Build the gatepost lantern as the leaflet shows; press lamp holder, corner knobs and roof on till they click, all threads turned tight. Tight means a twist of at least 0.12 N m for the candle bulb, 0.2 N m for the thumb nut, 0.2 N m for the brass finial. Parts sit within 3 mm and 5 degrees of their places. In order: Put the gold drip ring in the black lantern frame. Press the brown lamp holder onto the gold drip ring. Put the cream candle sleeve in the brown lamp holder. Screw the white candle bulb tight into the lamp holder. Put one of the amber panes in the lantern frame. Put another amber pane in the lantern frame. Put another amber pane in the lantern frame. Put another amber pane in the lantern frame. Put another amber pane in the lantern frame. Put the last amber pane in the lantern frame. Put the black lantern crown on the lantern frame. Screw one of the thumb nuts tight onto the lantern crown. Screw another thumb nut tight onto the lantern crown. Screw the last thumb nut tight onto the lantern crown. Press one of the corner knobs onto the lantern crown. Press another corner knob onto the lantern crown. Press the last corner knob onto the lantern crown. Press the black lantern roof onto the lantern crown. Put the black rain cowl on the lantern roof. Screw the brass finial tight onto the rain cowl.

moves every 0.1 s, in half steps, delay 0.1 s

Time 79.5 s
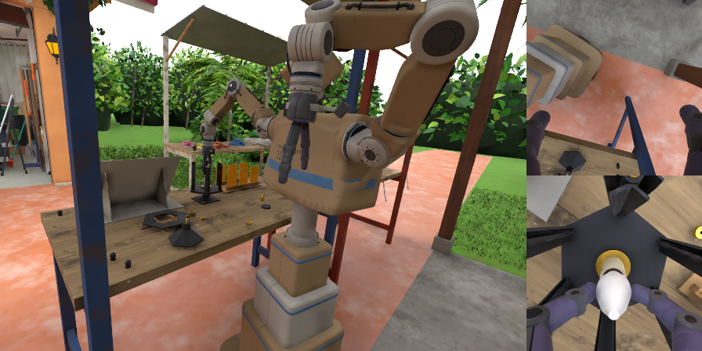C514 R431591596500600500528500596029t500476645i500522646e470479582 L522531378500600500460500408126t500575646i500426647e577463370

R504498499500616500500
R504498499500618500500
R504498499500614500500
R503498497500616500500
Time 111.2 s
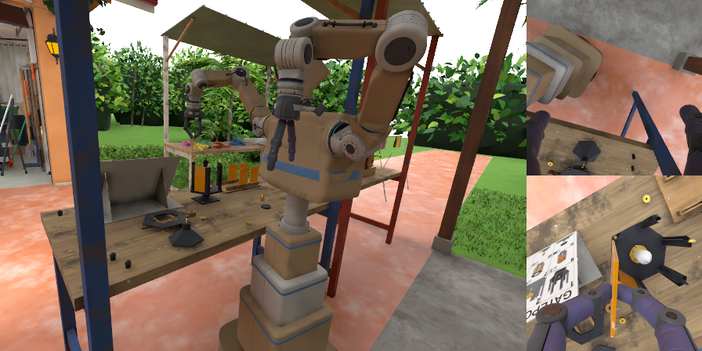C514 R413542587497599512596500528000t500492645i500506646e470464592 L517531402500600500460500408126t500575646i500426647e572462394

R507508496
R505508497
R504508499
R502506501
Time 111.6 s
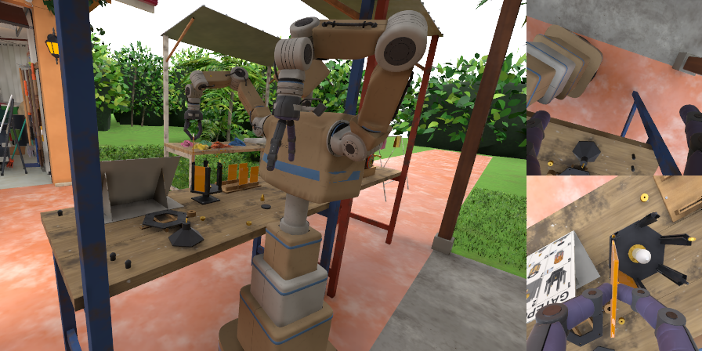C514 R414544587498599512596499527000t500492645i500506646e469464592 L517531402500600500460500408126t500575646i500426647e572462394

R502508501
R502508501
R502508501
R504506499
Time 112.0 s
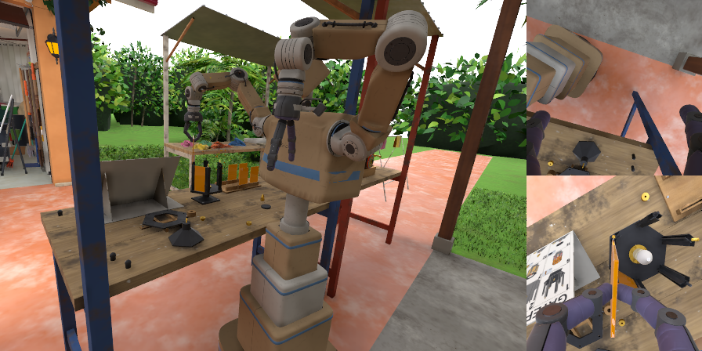C514 R414546587498599512596499527000t500492645i500506646e468466593 L517531402500600500460500408126t500575646i500426647e572462394

R505504495
R505502495498500499500
R503502503493500498500
R502504508489500497500
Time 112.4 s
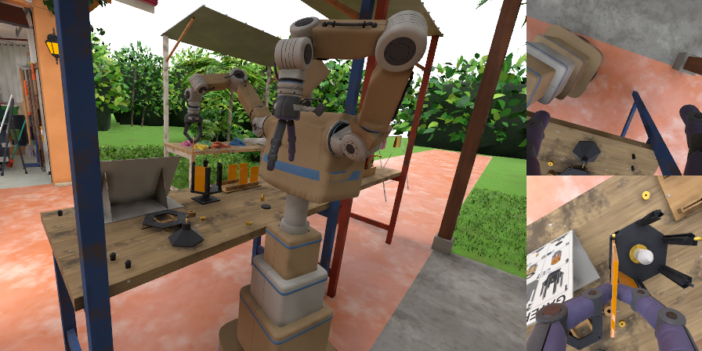C514 R414548587499599511596498527000t500492645i500506646e467467594 L517531402500600500460500408126t500575646i500426647e572462394

R500504508491500498500
R502506506496500499500
R503504503
R502500501498500501500
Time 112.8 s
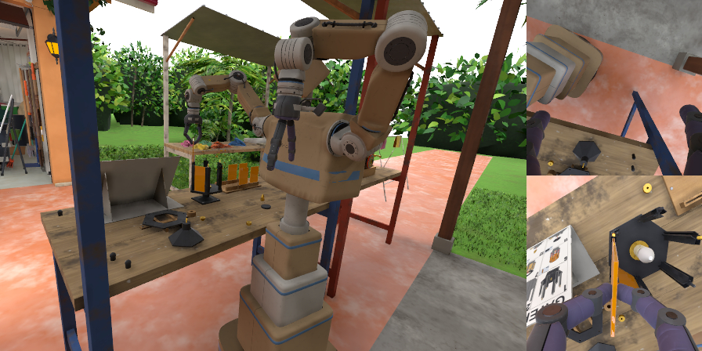C514 R413550588500600506596498527000t500492645i500506646e467468596 L517531402500600500460500408126t500575646i500426647e572462394

hold
hold
R503510505496500499500
R501528512493500498500
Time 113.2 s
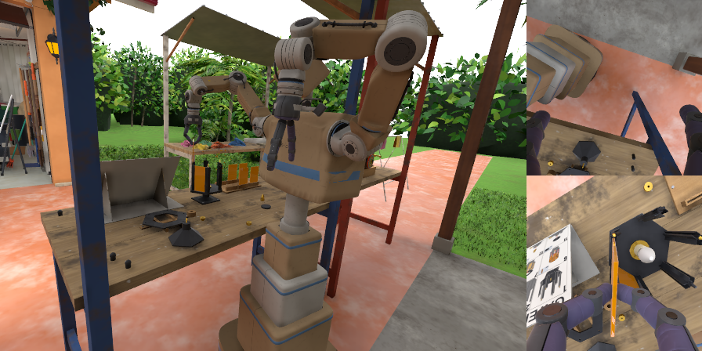C514 R413550589500600505596498527000t500492645i500506646e467469596 L517531402500600500460500408126t500575646i500426647e572462394

R501542510494500500500
R502550506
R503560503
R502570499500500500500
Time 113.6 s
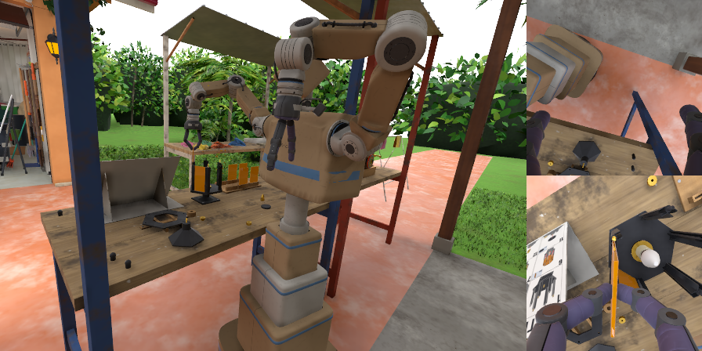C514 R413559590501600501596498527000t500492645i500506646e465474601 L517531402500600500460500408126t500575646i500426647e572462394

R504570499
R504566499
R504552499
R504542499
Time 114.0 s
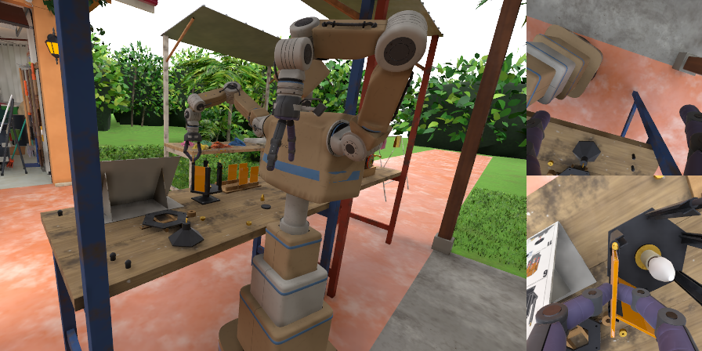C514 R413575591502600501596498527000t500492645i500506646e461482604 L517531402500600500460500408126t500575646i500426647e572462394

R504526499
R504516499
hold
R504500499t500518490i500472483
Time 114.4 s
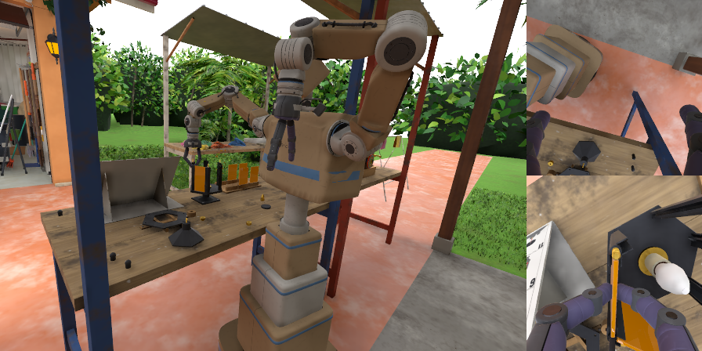C514 R413582590502600501596498527000t500492645i500506646e459486605 L517531402500600500460500408126t500575646i500426647e572462394

R504498499t500506497i500490495
Rt500499500i500501500
Rt500497500i500503500
Rt500496500i500504500
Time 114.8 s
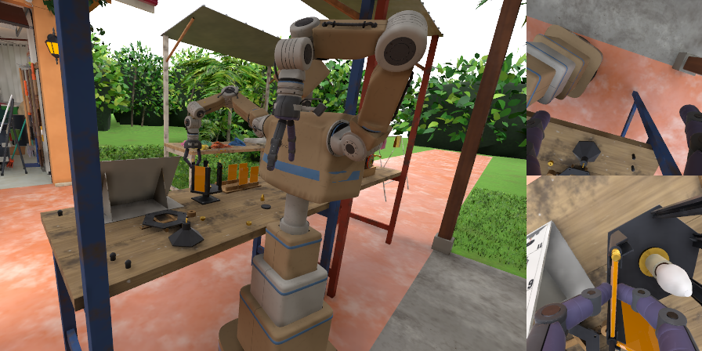C514 R413583590502600501596498527000t500491645i500507646e459486605 L517531402500600500460500408126t500575646i500426647e572462394

Rt500493500i500508500
Rt500495500
Ri500504500
hold
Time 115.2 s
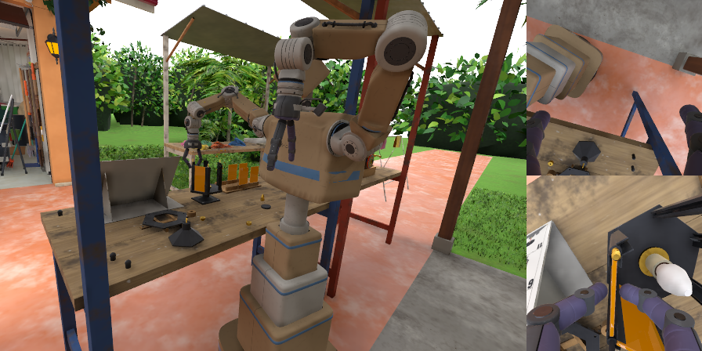C514 R413583590502600501596498527013t500484646i500514646e459486605 L517531402500600500460500408126t500575646i500426647e572462394

hold
R502470501
R504444501t500499500i500502500
R506430500
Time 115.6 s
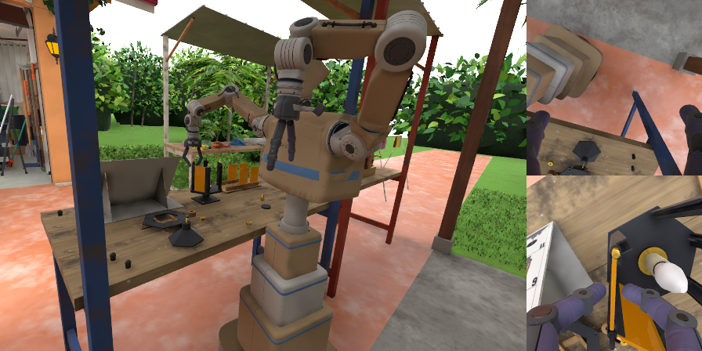C514 R413579591501600501596498527015t500484645i500515646e459485605 L517531402500600500460500408126t500575646i500426647e572462394

R512426505500502500500i500501500
R525436525500510500500
R543452545500520500500
R562472564500534500500
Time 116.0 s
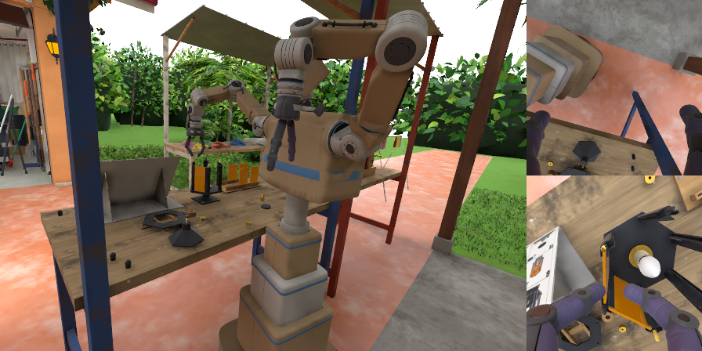C514 R416565594501600501597499522017t500483645i500517646e466478606 L517531402500600500460500408126t500575646i500426647e572462394

R579488581500546500500e575494541
R589500588500552500500e582496539
R589506588500554500500e581502535
R587510587501552498500
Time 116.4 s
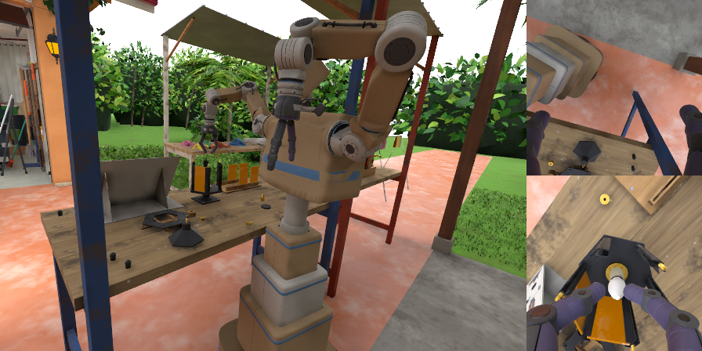C514 R432564612500600499599500488017t500483645i500517646e482477615 L517530402500600500460500408126t500575646i500426647e572463394

R587514589501552498500
R584522586502552499500e569520526
R575532575502548499500e558528524
R562544562502542499500
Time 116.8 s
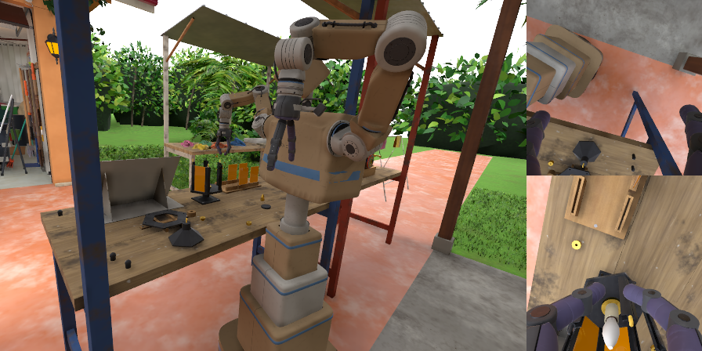C514 R449569631500600499587500451017t500483645i500517646e499480622 L517531402500600500460500408126t500575646i500426647e572463394

R550552549502536499500
R533554531502526499500
R521552517502516499500
R511542510
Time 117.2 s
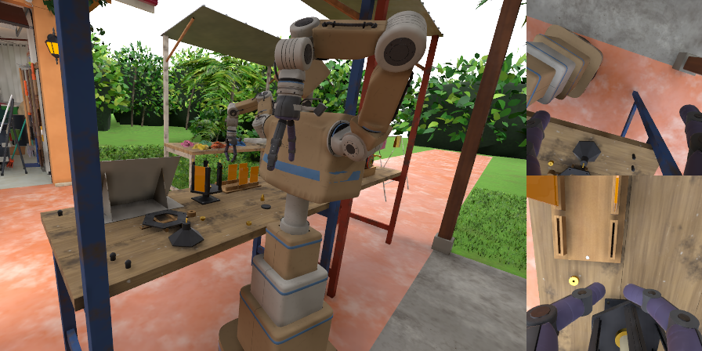C514 R458581640500600499573499432017t500483645i500517646e506486626 L517531402500600500460500408126t500575646i500426647e572463394

R505528503502502501500
R504514499
hold
hold
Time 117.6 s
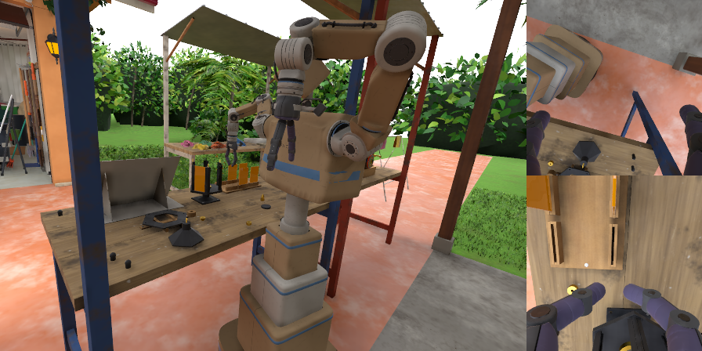C514 R459586641500600500572500431017t500483645i500517646e505490627 L517531402500600500460500408126t500575646i500426647e572463394

hold
B496499500
B484495500
B470491501
B458488501
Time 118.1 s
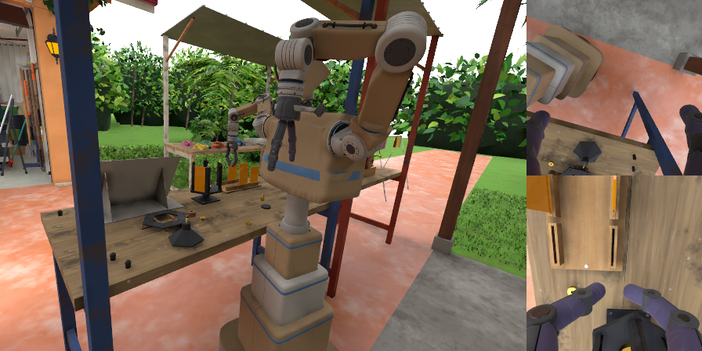C514 R460586642500600501572500431017t500483645i500517646e507490630 L518531403500600500460500408126t500575646i500426647e574463397

B451486501
B452486501
B459488500
B472492500
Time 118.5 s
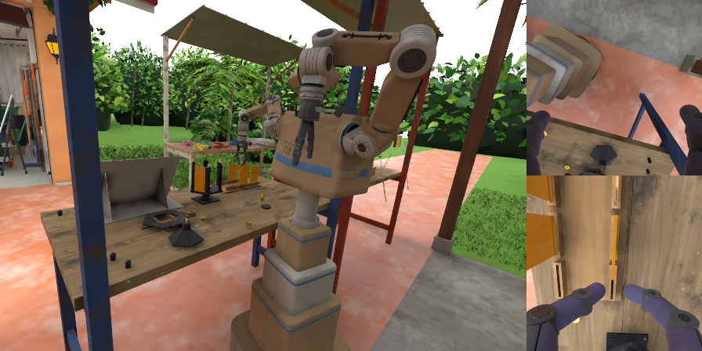C514 R475586659500600500572500431017t500483645i500517646e521490644 L534530420499600500460500408126t500575646i500426647e588462412

B487496500
hold
hold
hold
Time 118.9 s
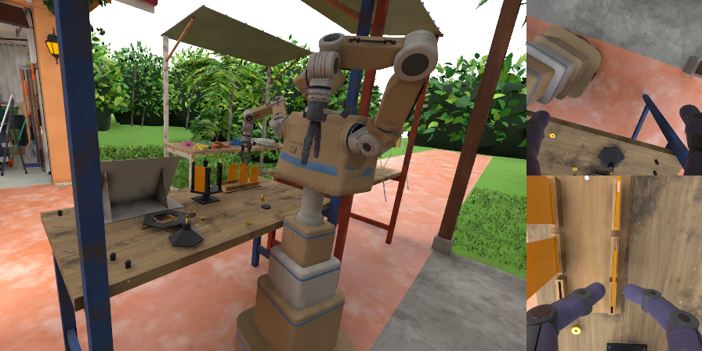C514 R479586664500600500572500431017t500483645i500517646e526490650 L539531424500600500460500408126t500575646i500426647e592463417

hold
hold
hold
hold
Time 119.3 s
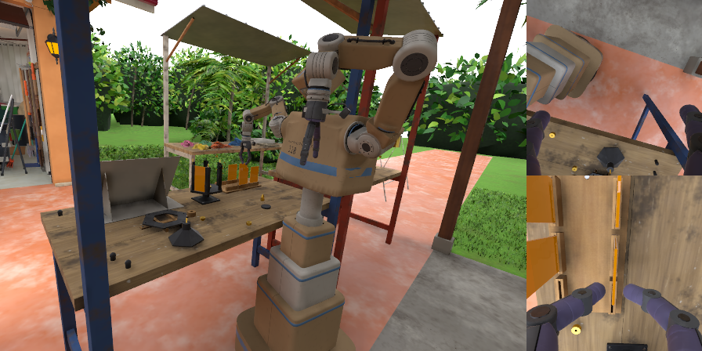C514 R479586664500600500572500431017t500483645i500517646e526490650 L538530425500600500460500408126t500575646i500426647e593463417

R501516498
R502536499
R502544499
R504542499
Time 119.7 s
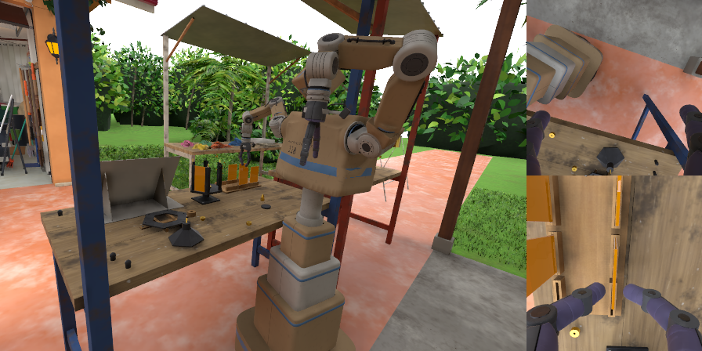C514 R479591663500600500572500431017t500483645i500517646e524492651 L538531424500600500460500408126t500575646i500426647e593463417

R504532499
R504522499
R502510499
hold
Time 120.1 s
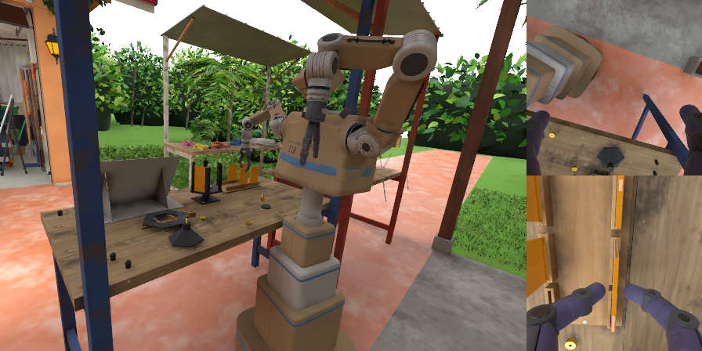C514 R479598663500600500572500431017t500483645i500517646e522496652 L538531424500600500460500408126t500575646i500426647e593463417

hold
Rt500504500i500496500
hold
Ri500496500
Rt500504500i500495500
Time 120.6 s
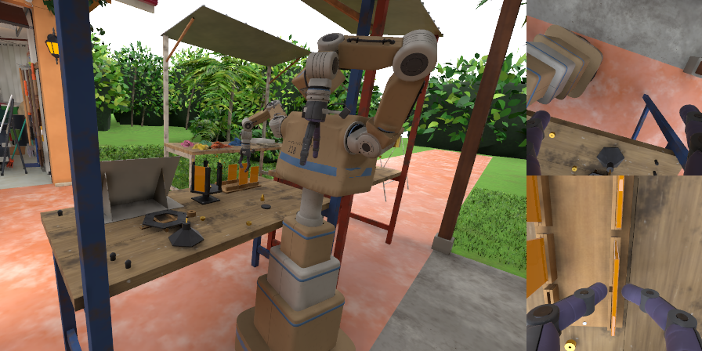C514 R479599664500600500572500431012t500486645i500514646e522496652 L538531424500600500460500408126t500575646i500426647e593463417

hold
Rt500504500i500495500
Rt500504501i500495500
Ri500495500
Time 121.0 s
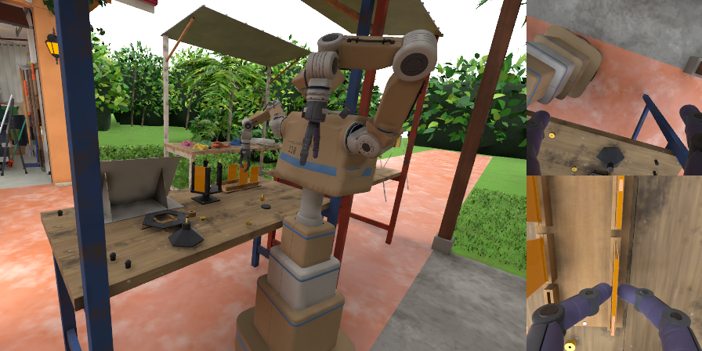C514 R479599664500600500572500431003t500490645i500510647e522496652 L538531424500600500460500408126t500575646i500426647e593463417

Rt500504498i500493497
Rt500513492i500479488
Rt500522486i500467478
Rt500524485i500466476
Ri500466477
R503494497 L504498499
R504488499
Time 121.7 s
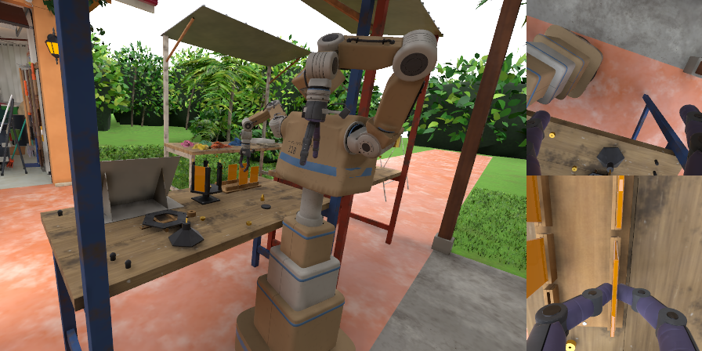C514 R479599664500600500572500431000t500493645i500507646e522496652 L538531424500600500460500408126t500575646i500426647e593463417

R502466499
R501442498
R501414489
R501396479498502501500
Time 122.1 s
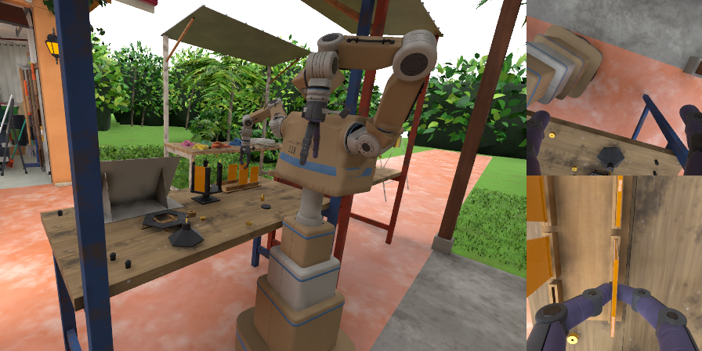C514 R479592663500600500572500431000t500493645i500507646e524493651 L538531425500600500460500408126t500575646i500426647e593463417

R498394459e523454477
R495398439497500503500
R491410420
R490420406494500502500
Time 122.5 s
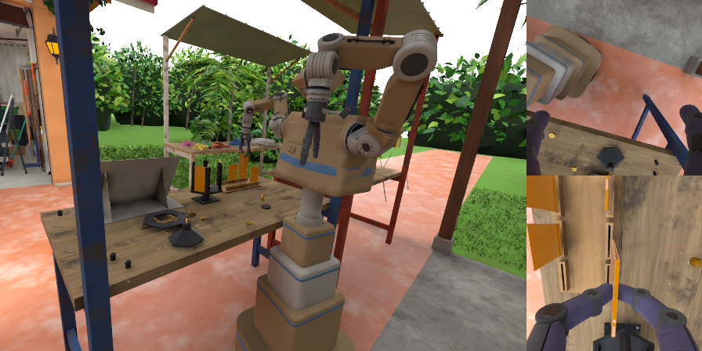C514 R478571655498600500572501430000t500493645i500507646e530482646 L538531424500600500460500408126t500575646i500426647e593463417

R487428394494500502500
R484434391494500502500
R478436390495498503500
R470438394493498504500
